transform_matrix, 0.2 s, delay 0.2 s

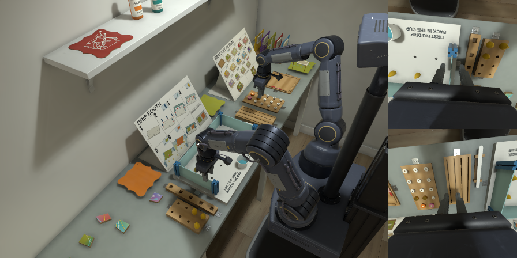R 447 -370 132, 0 1 -100, 0 100 1, 16. L 423 212 109, 3 -1 -100, 0 100 -1, 34. Base. Camera 12 834 1097, 43 -58 -69, -83 -55 -6
right matrix: -1.000 0.000 -0.001 0.447 0.000 1.000 0.006 -0.370 0.001 0.006 -1.000 0.132; gripper: 0.016
left matrix: -1.000 0.004 0.026 0.423 0.004 1.000 -0.011 0.212 -0.026 -0.011 -1.000 0.109; gripper: 0.034
base: 0.000 0.000 0.000

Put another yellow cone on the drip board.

left matrix: -1.000 0.005 0.004 0.416 0.005 1.000 -0.003 0.311 -0.004 -0.003 -1.000 0.101
